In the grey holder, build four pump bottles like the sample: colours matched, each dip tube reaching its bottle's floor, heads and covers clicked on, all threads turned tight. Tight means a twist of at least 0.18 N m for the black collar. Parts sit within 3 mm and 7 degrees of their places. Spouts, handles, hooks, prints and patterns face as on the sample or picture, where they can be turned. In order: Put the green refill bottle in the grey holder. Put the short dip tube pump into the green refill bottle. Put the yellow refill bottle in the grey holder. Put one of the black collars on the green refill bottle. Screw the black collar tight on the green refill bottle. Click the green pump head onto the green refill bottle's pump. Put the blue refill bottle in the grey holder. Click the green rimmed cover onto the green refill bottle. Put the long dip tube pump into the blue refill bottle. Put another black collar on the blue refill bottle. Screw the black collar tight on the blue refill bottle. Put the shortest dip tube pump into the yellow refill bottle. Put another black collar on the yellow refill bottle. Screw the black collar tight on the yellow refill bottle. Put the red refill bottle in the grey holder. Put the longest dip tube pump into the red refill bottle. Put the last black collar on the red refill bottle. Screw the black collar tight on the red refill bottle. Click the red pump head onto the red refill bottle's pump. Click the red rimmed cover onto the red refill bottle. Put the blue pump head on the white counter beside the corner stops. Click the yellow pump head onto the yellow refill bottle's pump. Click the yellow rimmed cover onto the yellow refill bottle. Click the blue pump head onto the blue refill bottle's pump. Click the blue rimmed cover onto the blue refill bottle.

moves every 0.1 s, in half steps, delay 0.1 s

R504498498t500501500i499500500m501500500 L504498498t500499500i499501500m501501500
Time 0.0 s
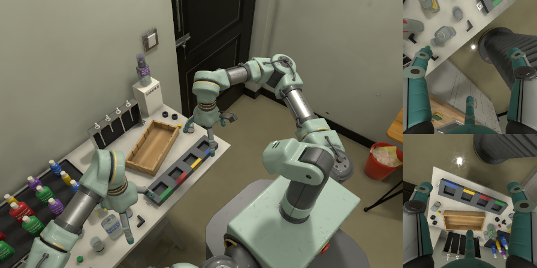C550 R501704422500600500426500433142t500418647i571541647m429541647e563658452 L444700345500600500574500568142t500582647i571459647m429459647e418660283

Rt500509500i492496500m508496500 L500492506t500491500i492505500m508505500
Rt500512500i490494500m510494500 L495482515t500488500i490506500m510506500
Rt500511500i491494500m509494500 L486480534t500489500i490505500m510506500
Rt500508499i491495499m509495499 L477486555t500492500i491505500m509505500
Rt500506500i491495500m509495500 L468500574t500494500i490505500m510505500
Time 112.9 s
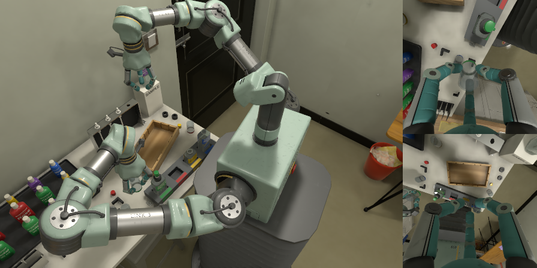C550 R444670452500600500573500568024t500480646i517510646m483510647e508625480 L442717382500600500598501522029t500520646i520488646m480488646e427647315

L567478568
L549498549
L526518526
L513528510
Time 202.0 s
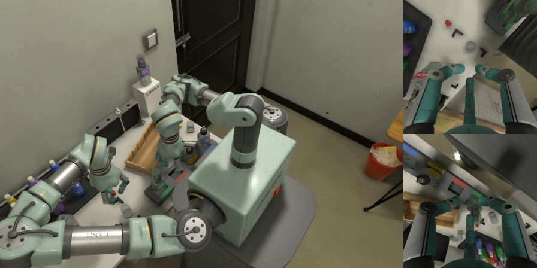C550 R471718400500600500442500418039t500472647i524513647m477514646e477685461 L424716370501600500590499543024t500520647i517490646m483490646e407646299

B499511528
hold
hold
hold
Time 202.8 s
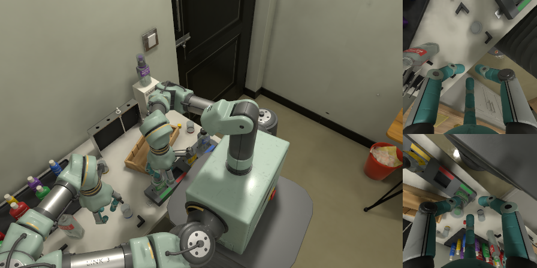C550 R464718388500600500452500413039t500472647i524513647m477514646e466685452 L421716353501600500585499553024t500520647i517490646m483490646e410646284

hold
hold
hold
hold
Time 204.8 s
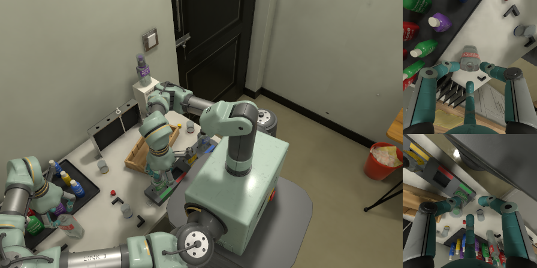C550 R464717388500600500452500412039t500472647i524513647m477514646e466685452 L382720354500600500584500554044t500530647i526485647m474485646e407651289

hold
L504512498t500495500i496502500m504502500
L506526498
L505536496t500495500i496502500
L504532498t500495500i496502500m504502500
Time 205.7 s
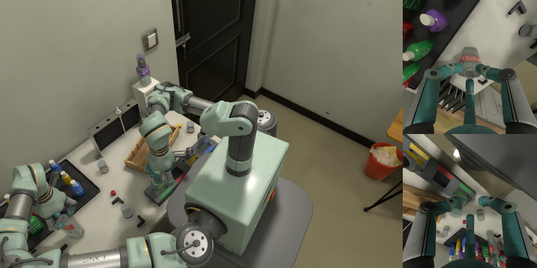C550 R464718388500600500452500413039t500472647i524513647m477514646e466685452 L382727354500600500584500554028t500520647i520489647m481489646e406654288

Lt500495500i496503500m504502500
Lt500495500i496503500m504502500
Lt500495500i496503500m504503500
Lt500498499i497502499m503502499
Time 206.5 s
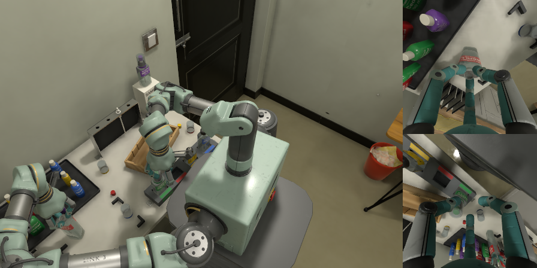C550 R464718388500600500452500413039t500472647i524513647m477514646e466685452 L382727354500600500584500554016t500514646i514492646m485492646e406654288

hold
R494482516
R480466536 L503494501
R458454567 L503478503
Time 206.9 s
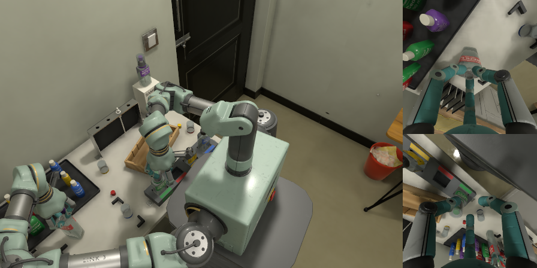C550 R464717388500600500452500412039t500472647i524513647m477514646e466684452 L382727354500600500584500554015t500513646i514492646m486492646e406654288

R443458588 L504462509500498500500
R433464604 L510452535500494500500
R430470609500498500500 L515452563500490500500
R429476610 L526456593500484500500
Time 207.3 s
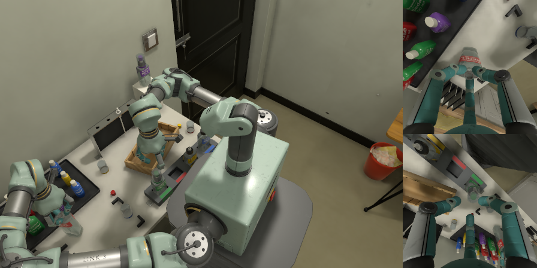C550 R455710401500600500452500412039t500472647i524513647m477514646e474676464 L383722355500600500583500555015t500513646i514492646m486492646e406652290

R429480610 L536460613500480500500
R429484610 L548464621500476500500i484507491m515509491e497474612
R429486610 L557468622500472500500
R427490610501498502500 L568470617500470500500
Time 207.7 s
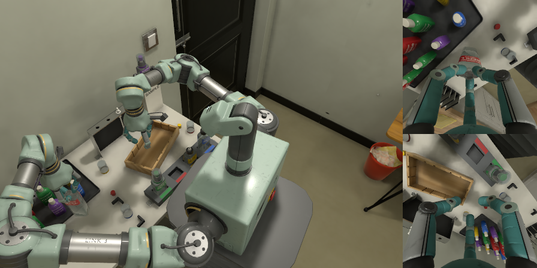C550 R441707421501600499452500412039t500472647i524513647m477514646e483669473 L388715374500600500577500564015t500513646i514492646m486492646e405647306

R427490610 L576472611500468500500
R427494610 L586476603500468500500
R428498608 L594478597503466501500
R428502608 L603480587502464499500
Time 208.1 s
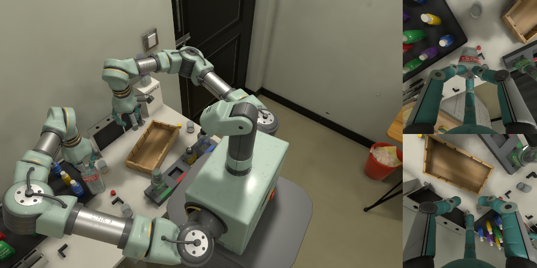C550 R428705441501600499453499412039t500472647i524513647m477514646e486664476 L400711394500600499563500577015t500513646i514492646m486492646e407644324

R427506606503498501500 L611482580502464499500
R430514603 L618484566500464500500
R435522594 L625488556500464500500
R451530570 L629490544500466500500
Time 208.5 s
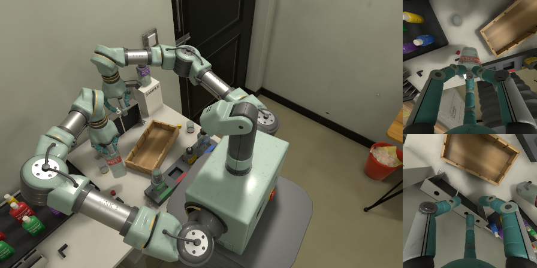C550 R417706458501600499454500411039t500472647i524513647m477514646e483662472 L416708407500600500548500588015t500513646i514492646m485492646e411642339

R467534546 L633492534500466500500
R484526520 L634496520500468500500
L636500511502470499500
R500502496 L634508501502474499500
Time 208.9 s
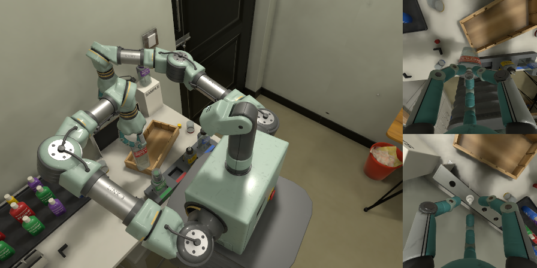C550 R408712471501600500454500411039t500472647i524513647m477514646e478664467 L438707415500600499528501596015t500513646i514492646m485492646e417640351

L629514492502476499500
L607522486500482500500
L580530484499486498500
L547534487
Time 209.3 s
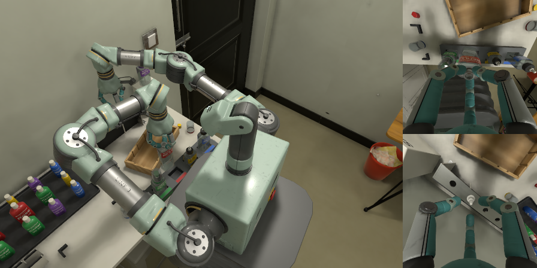C550 R407713471500600500454500411039t500472647i524513647m477514646e477664467 L464709416499600500512500599015t500513646i514492646m485492646e422640360

L522534491
L507524495
hold
hold
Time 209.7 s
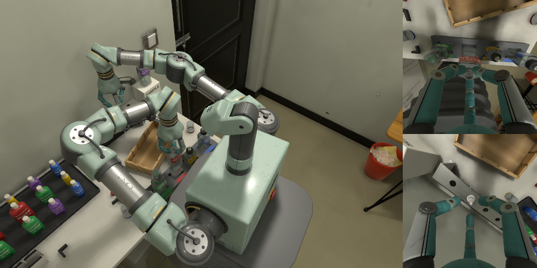C550 R407713471500600500454500411039t500472647i524513647m477514646e477664467 L470715415500600500508500600015t500513646i514492646m485492646e423644364

hold
hold
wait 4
R501496493 L498498494
hold
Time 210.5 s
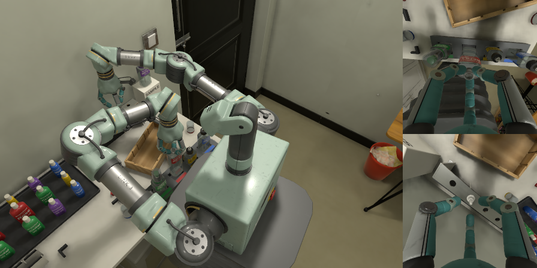C550 R407713471500600500454500411039t500472647i524513647m477514646e477664467 L470716415500600500509500600015t500513646i514492646m485492646e423644364

R501496493
Lm516508491
hold
hold
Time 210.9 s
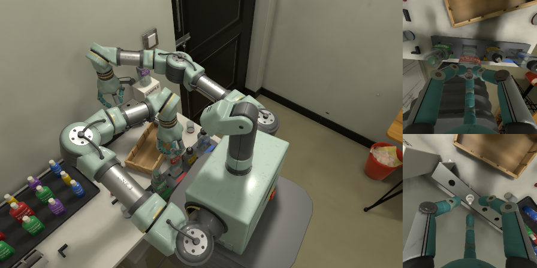C550 R407713471500600500454500411039t500472647i524513647m477514646e477664467 L469716414500600500509500600015t500513646i514492646m486492646e423644364

R504516494t500505500i496498500m504497500 L500504496501494502500
R503532492 L500512496501490502500
R503542492t500505500i496498500m504497500 L500522496
R502534495t500505500i496498500m504497500 L501526497
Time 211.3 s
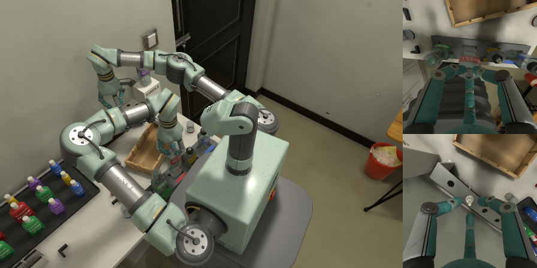C550 R407715470500600500454500411033t500476647i521512647m479512647e477666467 L469717414500600500506500600015t500513646i514492646m486491646e423645364

R503520497t500505500i496498500m504497500 L501530497
Rt500505500i496498500m504498500 L501532497501500502500
R503498497t500505500i496497500m504498500 L501530497
Rt500505500i496497500m504498500 L501524497
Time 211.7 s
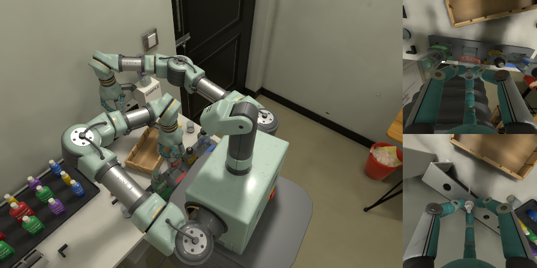C550 R407720470500600500454500411022t500481647i517510647m483509647e478669468 L469722414500600500504500600015t500513646i514492646m486491646e422648365

Rt500505500i495497500m504497500
Rt500505500i495498500m504497500 L500504496
Rt500505500i495498500m505497500
Rt500500499i495497500m501500500
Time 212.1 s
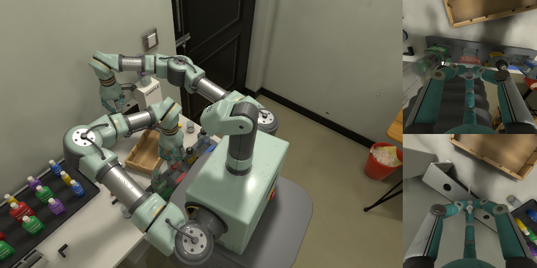C550 R407720470500600500454500411013t500487647i513507647m487507647e478669468 L469725414499600500504500600015t500513646i514492646m486491646e422650366

Rt500504498i496498498m504498498
R502494495t500509495i490494493m510494493 Lt500492496i488505494m512507493
R503474497t500513493i486492490m515491490 L501498497t500497499i496502498m504502498
R503444497501500502500t500510495i489494493m512493493 L501494497t500501500i501500500m499500500
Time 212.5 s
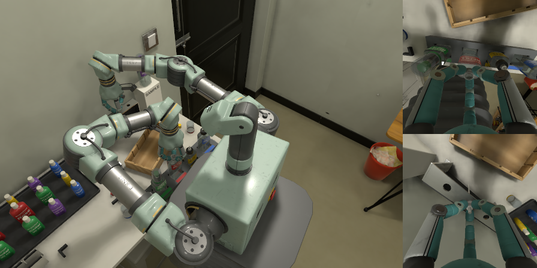C550 R407720470500600500454500411009t500487647i510506647m488507647e478669468 L469725414499600500504500600015t500513646i514492646m486491646e422650366

R505410496502500504500 L501480497t500502500i502499500m498499500
R508386492503498507500i489493493m512493493e506442489 L502464495t500503500i502499500m497499500
R517374489505500513500 L502444495t500504500i503498500m497498500
R526372485507500517500i488493493m513492493 L502434495t500507500i504497500m496498500
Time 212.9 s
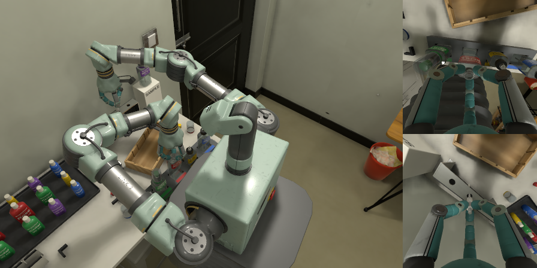C550 R407708470498600501454500411008t500489646i510506646m489506646e478661467 L469723414499600500504500600020t500516646i517491646m483490646e422648366

R534386484508500518500t500510495 L501438497i503498500
R538404482508500518500t500511495m513492492 L502448499
R535434481504500509500i487492492m514492492 L501468497t500502500
R532458478500500500500
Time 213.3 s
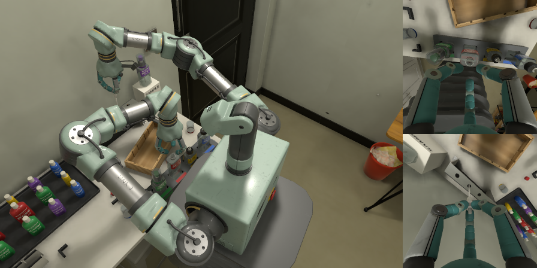C550 R412687468487599505454499411008t500489646i510506646m489506646e486651472 L469713414499600500504500600030t500522646i520488646m480488646e423642363

R525498477494500485500m514491491
R521526478491500478500m515491491
R515544483491500478500t500512494i486492491
R509540490493500483500 L501498497
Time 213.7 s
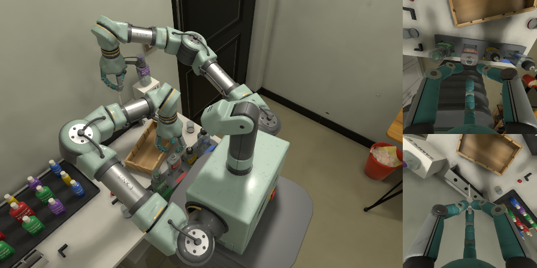C550 R417685465492600503454499411008t500489646i510506646m489506646e488648472 L469711414499600500504500600031t500523646i520488646m480488646e424641363

R505524496496500491500i486491491
Ri485491491m516490490
Rt500513493i485491490
hold
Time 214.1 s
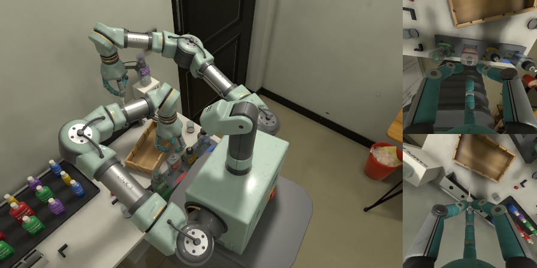C550 R418690464500600500454500411007t500489646i510506646m489506646e486650471 L469711414499600500504500600031t500523646i520488646m480488646e424641363

hold
B500500501
B500500507
B500500520
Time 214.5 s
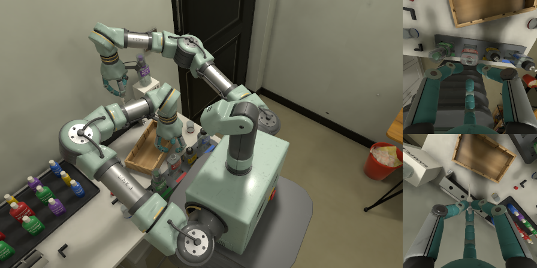C550 R418690464500600500454500411007t500489646i510506646m489506646e486650471 L469711414499600500504500600031t500523646i520488646m480488646e424641363

B500500536
B500500551
B500500562
B500501571
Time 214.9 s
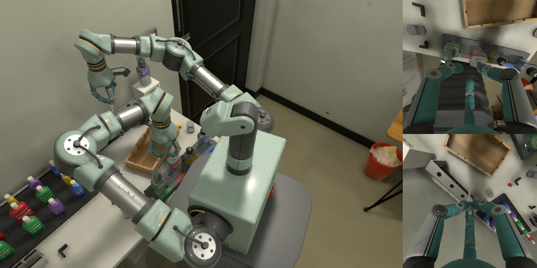C550 R407690452500600500464500407007t500489646i510506646m489506646e476650467 L463711408499600500493500600031t500523646i520488646m480488646e423641354

B500501576
B500500579
B500500578
B500500574
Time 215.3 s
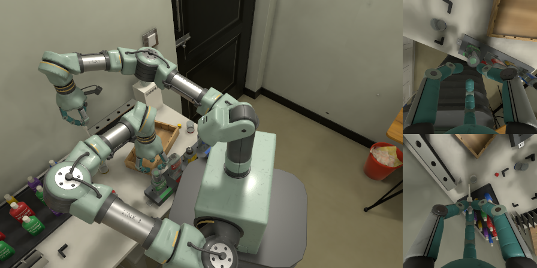C550 R389690423500600500485500401007t500489646i510506646m489506646e454650454 L453711392499600500472500596031t500523646i520488646m480488646e426641332

B500501565
B499500555
B500500542
B500500528
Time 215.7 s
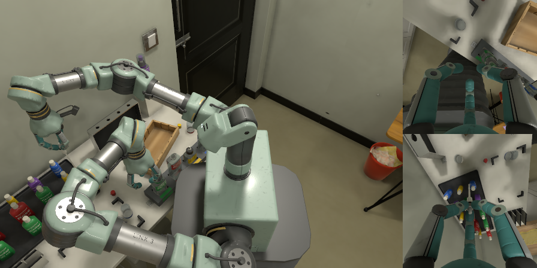C550 R380690401500600500501500400007t500489646i510506646m489506646e437650439 L448711380499600500457500590031t500523646i520488646m480488646e432641314

hold
hold
hold
hold
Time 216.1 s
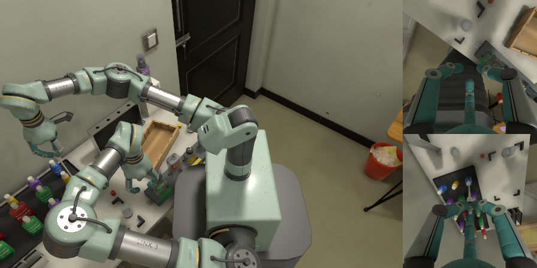C550 R378690393500600500506500400007t500489646i510506646m489506646e433650434 L447711376499600500453500588031t500523646i520488646m480488646e434641309

hold
hold
R507482512500488500500 L502492495
R511466532501472502500 L501484493
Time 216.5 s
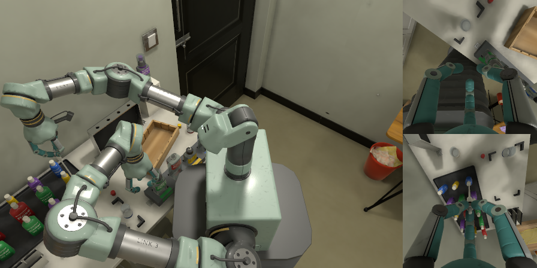C550 R378690394500600500506500400007t500489646i510506646m489506646e433650434 L447711377499600499453500588031t500523646i520488646m480488646e434641309

R520454570502446504500 L500478489
R527456597502424504500 L500476485
R532464614503404503500 L496480476
R531472617503394503500 L493482468
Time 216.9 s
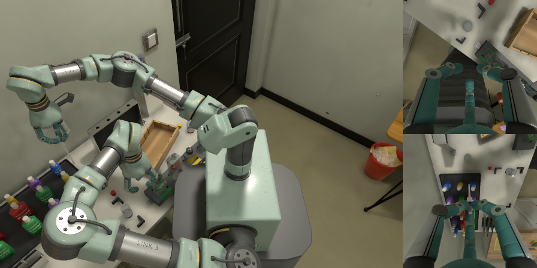C550 R381684406498600500539501408007t500489646i510506646m489506646e437646442 L447708375499600500453500588031t500523646i520488646m480488646e435639307

R531478611505388502500 L489488459
R528484605505386502500 L489490453
R528488599506386504500 L489496448
R527492597506386504500t499512494m517489489 L490498450
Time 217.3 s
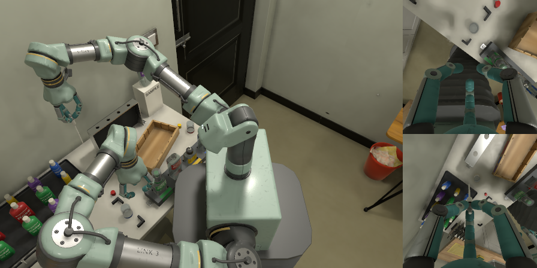C550 R385680424497600501583503445007t500489646i510506646m489506646e447641456 L445706369499600500453500588031t500523646i520488646m480488646e435638300

R527494597508386503500 L490502450
R527496597510386502500 L489502453
R527500597510386502500 L488506451
R527504597510386502500 L488506451
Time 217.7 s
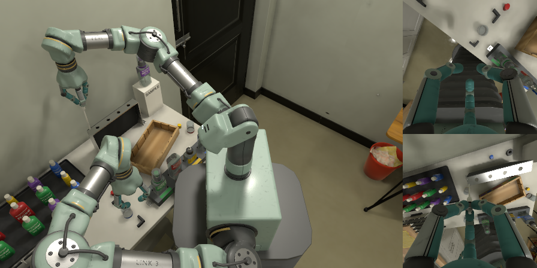C550 R390680444493600502598506519007t500489646i510506646m489506646e456640466 L442707360499600500453500588031t500523646i520488646m480488646e435638292

R526508600512386502500 L488510451
R528512603512386502500 L489510453502500499500
R527522608513386501500 L489512453
R530534609513388501500 L492512454
